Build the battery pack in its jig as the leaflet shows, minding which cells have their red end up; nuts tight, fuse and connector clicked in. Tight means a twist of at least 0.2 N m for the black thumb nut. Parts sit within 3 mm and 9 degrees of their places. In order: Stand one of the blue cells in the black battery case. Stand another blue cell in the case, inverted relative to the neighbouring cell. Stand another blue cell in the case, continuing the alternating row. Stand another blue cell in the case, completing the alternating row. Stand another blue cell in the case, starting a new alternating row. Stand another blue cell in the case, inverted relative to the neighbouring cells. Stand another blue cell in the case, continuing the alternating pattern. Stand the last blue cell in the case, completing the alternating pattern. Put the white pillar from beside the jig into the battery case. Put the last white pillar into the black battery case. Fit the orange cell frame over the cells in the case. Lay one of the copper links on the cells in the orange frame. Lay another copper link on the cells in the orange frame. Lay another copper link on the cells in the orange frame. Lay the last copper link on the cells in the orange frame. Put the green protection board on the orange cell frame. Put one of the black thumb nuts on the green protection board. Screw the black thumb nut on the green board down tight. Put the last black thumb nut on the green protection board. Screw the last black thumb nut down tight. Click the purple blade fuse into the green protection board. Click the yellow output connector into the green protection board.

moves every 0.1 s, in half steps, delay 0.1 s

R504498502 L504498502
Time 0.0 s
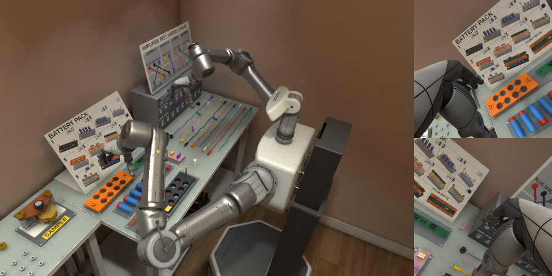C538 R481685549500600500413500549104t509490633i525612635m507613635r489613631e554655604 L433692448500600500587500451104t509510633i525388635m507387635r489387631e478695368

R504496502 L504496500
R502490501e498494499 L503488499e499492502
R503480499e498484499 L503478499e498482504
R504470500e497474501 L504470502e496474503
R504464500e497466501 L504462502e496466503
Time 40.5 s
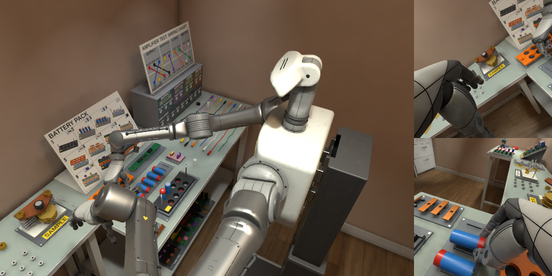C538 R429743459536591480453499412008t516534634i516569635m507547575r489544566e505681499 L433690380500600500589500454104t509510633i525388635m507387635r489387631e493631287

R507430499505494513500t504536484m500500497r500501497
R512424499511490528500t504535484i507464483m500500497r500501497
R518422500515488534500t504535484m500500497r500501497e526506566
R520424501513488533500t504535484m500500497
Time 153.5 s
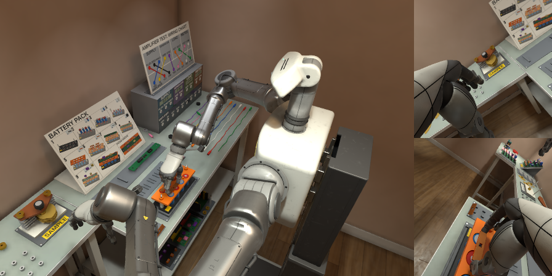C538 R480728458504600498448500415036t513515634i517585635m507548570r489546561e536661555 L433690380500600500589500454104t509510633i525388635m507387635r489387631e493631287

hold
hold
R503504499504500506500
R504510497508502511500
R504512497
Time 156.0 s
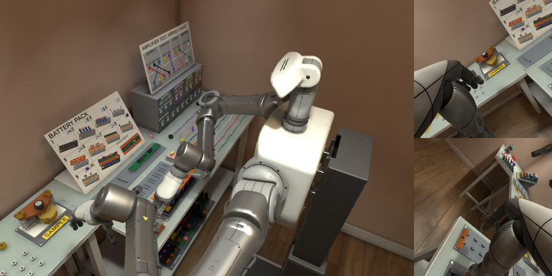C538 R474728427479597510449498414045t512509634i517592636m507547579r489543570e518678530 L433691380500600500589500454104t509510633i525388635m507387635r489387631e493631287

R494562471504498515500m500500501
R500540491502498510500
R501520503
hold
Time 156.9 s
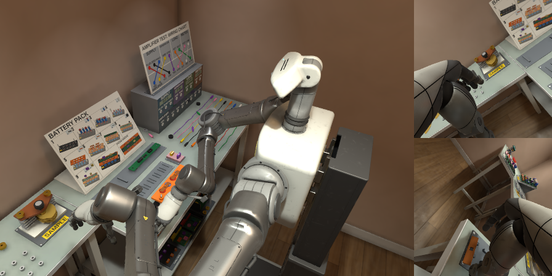C538 R472742420469594514451496413045t512509634i517593636m507547580r489543571e519690520 L433690380500600500589500454104t509510633i525388635m507387635r489387631e493631287

R493524505e500502496
R496520505
R498516504
R501508503
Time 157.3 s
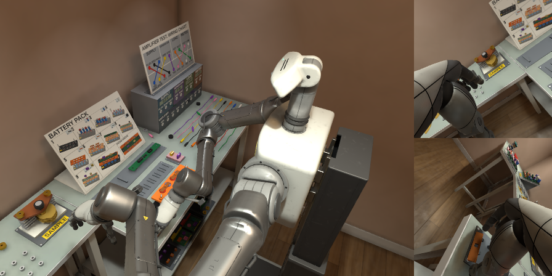C538 R470747421470594515449498414045t512509634i517593636m507547580r489543571e520691520 L433690380500600500589500454104t509510633i525388635m507387635r489387631e493631287

R502502501
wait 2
R502498501i500499500
Rt501503500i500496500
hold
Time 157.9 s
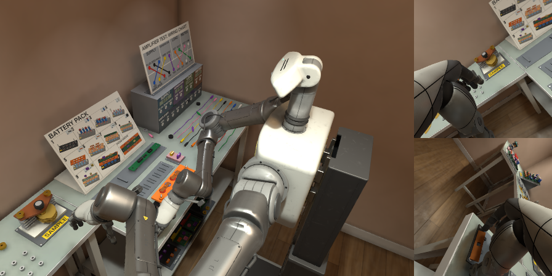C538 R469748421470594515449498414045t512509634i517592636m507547580r489543571e520692520 L433690380500600500589500454104t509510633i525388635m507387635r489387631e493631287

Ri500496500
Rt501503500i500495500
hold
Ri500495500
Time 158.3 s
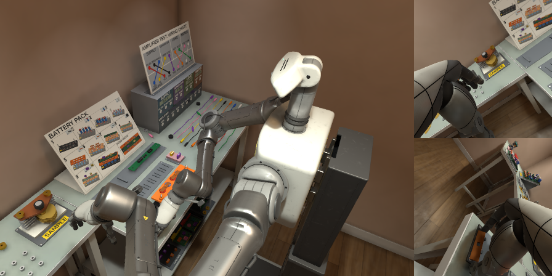C538 R469748421470594515449498414039t512512634i517588636m507547580r489543571e520692520 L433690380500600500589500454104t509510633i525388635m507387635r489387631e493631287

Rt500499500i500499500
Rt500503500i500495499m500500499r500500499
Rt500507500i500494499m500500496r500500497
R502496501t500507500
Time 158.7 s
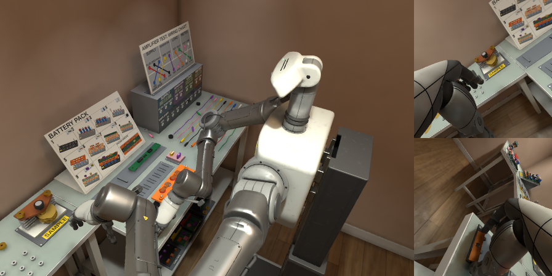C538 R469748421470594515449498414038t512512634i517585636m507547580r489543571e520692520 L433690380500600500589500454104t509510633i525388635m507387635r489387631e493631287

R502482501t500508500i500494500m500500497r500500497
R504462502t500508499m500500497r500500497
R503430508495500488500t500507499m500500497r500500497
R505404518490500480500t500507499i501493499m500500497r500500497
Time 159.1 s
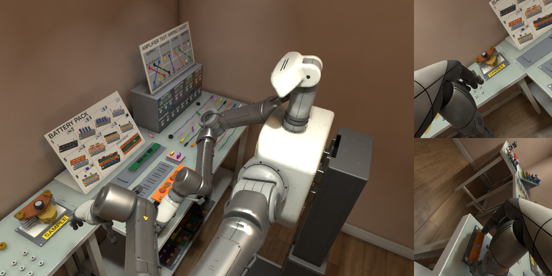C538 R469745421470594515449498414036t513514634i516584636m507547575r489544567e519690520 L433690380500600500589500454104t509510633i525388635m507387635r489387631e493631287

R510402543486500473500t500506500i501492499m500500497r500501497
R520418568484500472500t500506500m500500497e508406580
R527448591484500472500t500507499i501493499m500501497r500501498e535420593
R533476607486500473500t500508499r500501499e556434596
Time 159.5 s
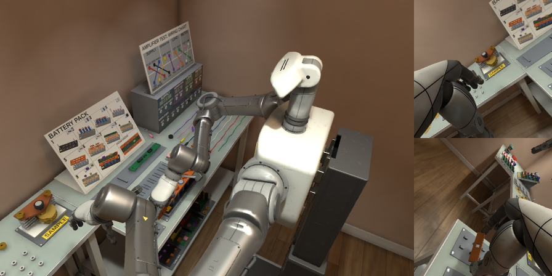C538 R472727429487599506449498414036t512513634i516583635m507548571r489544563e517673532 L433691380500600500589500454104t509510633i525388635m507387635r489387631e493631287

R534492612484502472500t500508499e566436592
R534496612484502472500t500507500e567430582
R533498611485500471500t500507500e562424568
R533500611487500472500t500507500
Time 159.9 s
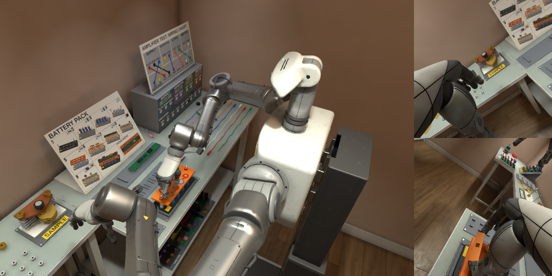C538 R479724451506600495448499414036t513514634i517583635m507548569r489545562e531660552 L433690380500600500589500454104t509510633i525388635m507387635r489387631e493631287

R531508611486500473500t500507499
R530516603486502473500t500507499
R522520569490502480500t500507499
R512520530495500488500t500507500
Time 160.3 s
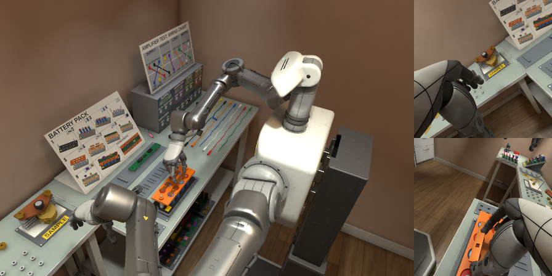C538 R486725473524596485448500415036t513513634i517583635m507548569r489545562e544649562 L433690380500600500589500454104t509510633i525388635m507387635r489387631e493631287

R505514509t500507500
Rt500507500
Rt500508499
Rt500508499
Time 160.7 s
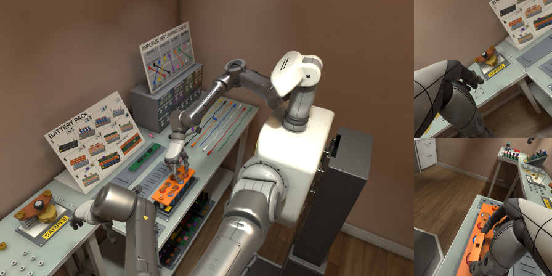C538 R488728477529594482448500415036t512513634i517583635m507548569r489545562e546651563 L433691380500600500589500454104t509510633i525388635m507387635r489387631e493631287

R502500501499500497500t500507499
R498502504490500488500t500507500
R495506502483500481500t500507500
R496508500486500484500t500507500
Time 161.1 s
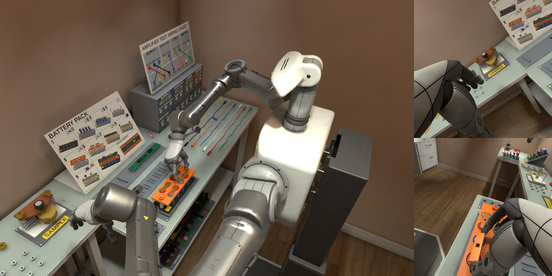C538 R488729477532592480448500415036t513513634i517583635m507548569r489545562e545652562 L433690380500600500589500454104t509510633i525388635m507387635r489387631e493631287

R500510500t500507500
R504508500t500507499
R504506500t500507499
Rt500507499
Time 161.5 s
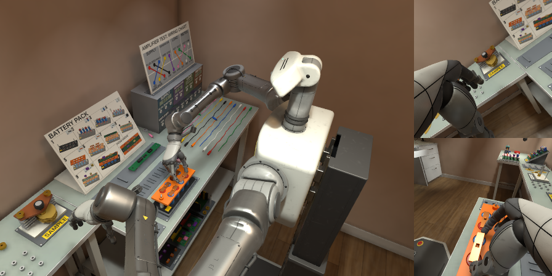C538 R487731477539588474448498415036t512513634i517583635m507548569r489545562e544656561 L433691380500600500589500454104t509510633i525388635m507387635r489387631e493631287

Rt500507500
hold
hold
Rt500505500i500495500
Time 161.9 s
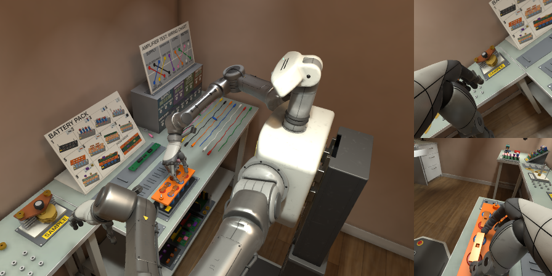C538 R487731477539588475448498415036t512513634i517583635m507548569r489545562e544656561 L433690380500600500589500454104t509510633i525388635m507387635r489387631e493631287

R502498501t500502500i500498500
Rt500499500i500501500
R503494499
R504484500t500499500
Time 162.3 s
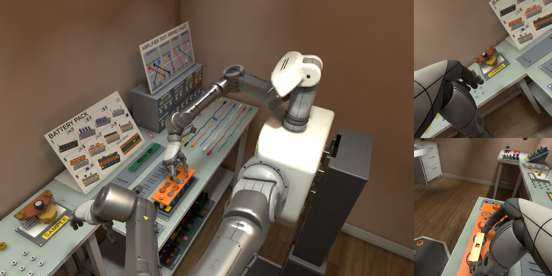C538 R487731477539589475448499415037t512513634i517584636m507548569r489545562e544656561 L433690380500600500589500454104t509510633i525388635m507387635r489387631e493631287

R501470503499502502500t500499500i500501500
R493456514503516504500t499497500i500503500m500500501e514462513
R481450526505530507500i500506500m500499505r500499504e525444521
R470460539506536510500t500499500m500500506r500499506e532448522
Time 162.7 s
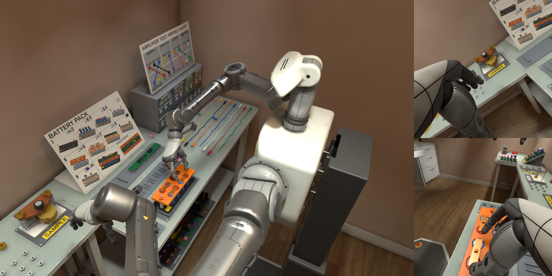C538 R486725478537589474444498417040t512511634i517586635m507548570r489545562e546652563 L433691380500600500589500454104t509510633i525388635m507387635r489387631e493631287

R464472547506538510500t500501500m500500506r500499506
R459482551507538508500m500499505r500499505
R458490551509536509500m500499504
R456494550509536509500
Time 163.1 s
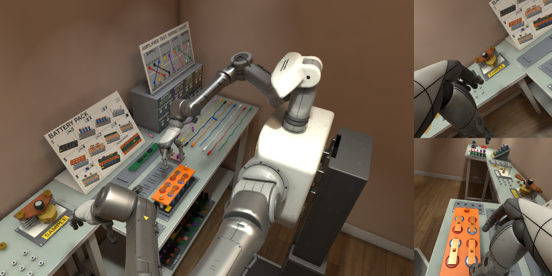C538 R479719485525592470426498433043t512510634i517591635m507548577r489544569e552643566 L433690380500600500589500454104t509510633i525388635m507387635r489387631e493632287

R456496550510538507500r500500501
R457496552510538507500
R457498552510538507500m500500501
R456500550513538506500
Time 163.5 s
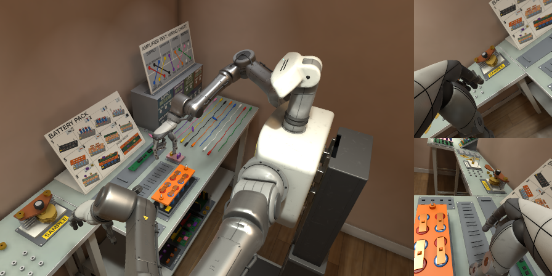C538 R467718497511595472409498458042t512511634i517591635m507547580r489543571e555642568 L433690380500600500589500454104t509510633i525388635m507387635r489387631e493632287

R454502549513538504500
R454502549512538503500
R456506550512538503500
R456510550513538502500
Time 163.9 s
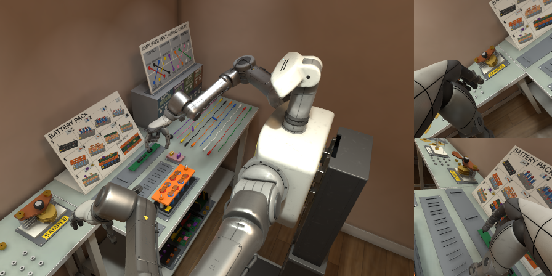C538 R457718508502598478401498484042t512511634i517591635m507547580r489543571e556648568 L433690380500600500589500454104t509510633i525388635m507387635r489387631e493632287

R455516547513538502500
R458526546513538502500e469538481
R462536542513538500500e465540476
R467548535514538498500e465550472
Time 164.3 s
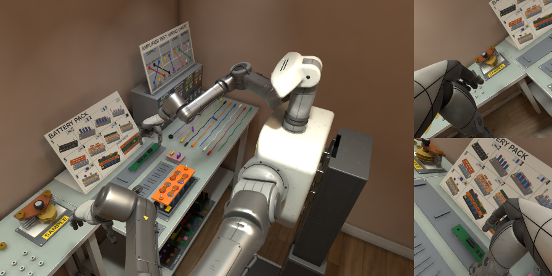C538 R447722519496599486401498511042t512511634i517591635m507547580r489543571e552656565 L433690380500600500589500454104t509510633i525388635m507387635r489387631e493632287

R473556527514538498500e462554468
R481562520512538497500e462556464
R489562513512536497500e465552463
R496550505510528498500
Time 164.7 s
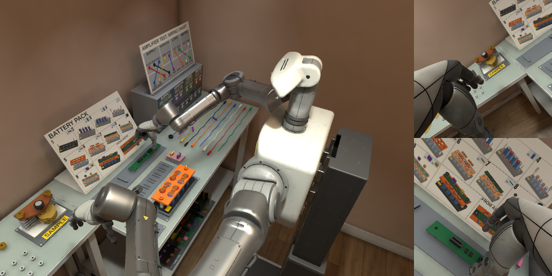C538 R440733525496600496407498537042t512511634i517591635m507547580r489543571e544665559 L433691380500600500589500454104t509510633i525388635m507387635r489387631e493631287

R502536501507518499500
R504518502
R502504501503504499500
hold
